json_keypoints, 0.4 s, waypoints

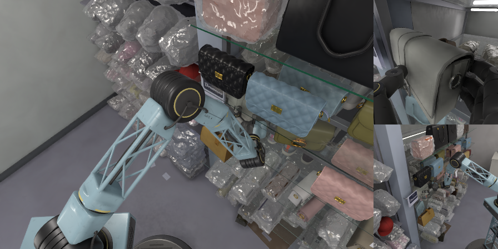R 651 -625 357, 96 -22 -15, -22 -97 -1, 84, tips 0 -67 176, 30 47 177, 0 41 178, -30 44 178. Camera -61 -403 1241, 60 9 -80, -1 -99 -12
{"arm": {"points": [535.2, -598.4, 375.1, 662.6, -573.9, 358.2, 639.3, -675.5, 356.7], "thumb": [0.0, -66.8, 175.9], "index": [30.3, 46.6, 177.4], "middle": [0.0, 40.8, 177.8], "ring": [-30.3, 44.1, 177.8]}}

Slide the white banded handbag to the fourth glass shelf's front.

{"arm": {"points": [490.2, -577.5, 382.5, 617.1, -567.6, 369.1, 592.2, -653.2, 366.6], "thumb": [0.0, -35.7, 174.5], "index": [30.3, 39.4, 177.0], "middle": [0.0, 28.3, 176.1], "ring": [-30.3, 26.6, 175.8]}}
